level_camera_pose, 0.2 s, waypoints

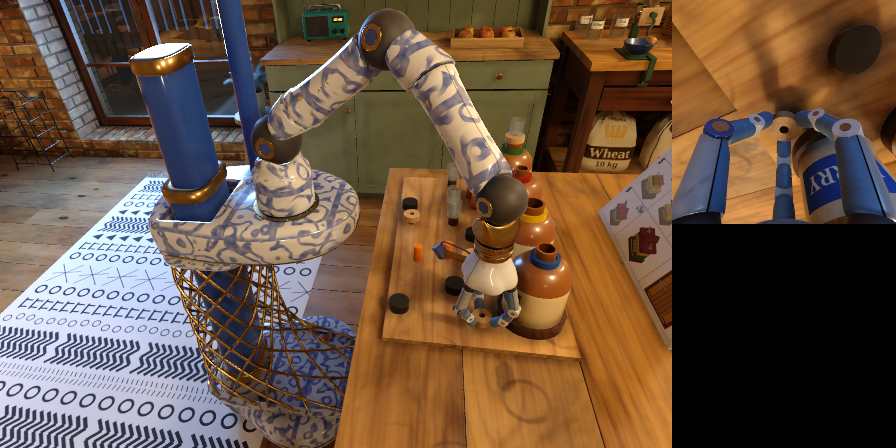R 222 616 549, 1 100 0, 91 -1 41, 29, tips 0 -22 146, 20 11 145, -19 11 146. Base. Camera 657, -4 58 81, 100 8 0
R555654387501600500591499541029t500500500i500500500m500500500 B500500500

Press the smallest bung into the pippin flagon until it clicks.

R555652387501600500591499541014t500509497i488494495m513492494
